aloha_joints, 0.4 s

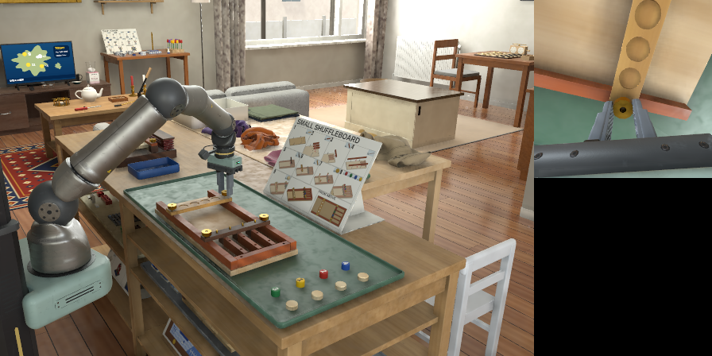R joints 40 46 53 92 -41 62 -159, 595 -58 79, 0 -1 -100, -4 100 -1, 25. Torso joints 407. Base. Camera -559 -1156 693, 73 59 -34, 63 -78 0
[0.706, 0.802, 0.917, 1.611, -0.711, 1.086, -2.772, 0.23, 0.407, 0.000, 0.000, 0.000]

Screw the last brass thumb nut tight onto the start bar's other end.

[0.681, 0.782, 0.872, 1.610, -0.671, 1.070, -2.598, 0.00, 0.407, 0.000, 0.000, 0.000]
